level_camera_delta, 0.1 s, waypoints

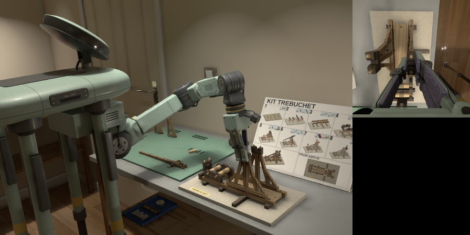R 188 460 1079, 12 98 -13, -72 0 -70, 13. Base. Camera 1454, -2 28 96, 100 8 0

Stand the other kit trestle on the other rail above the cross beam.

R500506500500499500487
